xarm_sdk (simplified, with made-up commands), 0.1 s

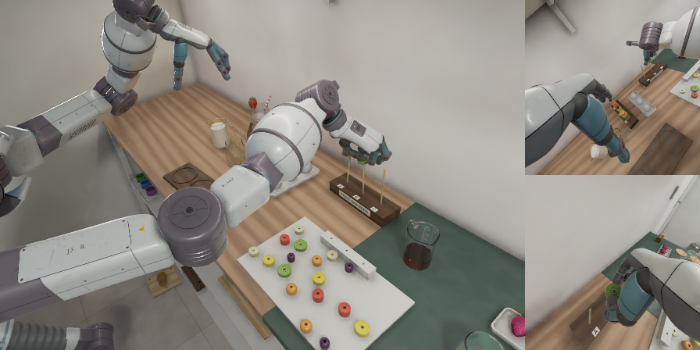R 1063 2 161, 20 24 -95, 63 -77 -6, 16, tips 25 32 134, 27 82 134, 9 56 78. L 689 274 398, 0 0 -100, -100 0 0, 119, tips 21 14 152, 30 -130 154, 6 -130 154. Base. Camera 584 -699 756, 19 78 -60, 94 -32 -11
right.set_servo_cartesian([1062.7, 1.7, 161.1, -176.2, -17.8, 38.0])
right.set_gripper_position(116)
right.move_thumb(25.1, 32.3, 133.6)
right.move_index(26.8, 82.2, 134.0)
right.move_middle(8.6, 55.6, 78.1)
left.set_servo_cartesian([689.1, 273.6, 398.2, 180.0, 0.0, -90.0])
left.set_gripper_position(850)
left.move_thumb(21.5, 13.7, 151.9)
left.move_index(29.9, -129.6, 153.6)
left.move_middle(5.8, -130.1, 154.5)
base.move(0.0, 0.0, 0.0)

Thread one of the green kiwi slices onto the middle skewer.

right.set_servo_cartesian([1062.5, 1.8, 162.3, -176.2, -17.8, 38.0])
right.set_gripper_position(168)
right.move_thumb(25.1, 26.2, 133.0)
right.move_index(25.3, 89.2, 134.0)
right.move_middle(8.6, 55.1, 82.1)
left.set_servo_cartesian([689.0, 273.7, 398.1, 180.0, 0.0, -90.0])
base.move(-0.1, 0.1, 0.0)
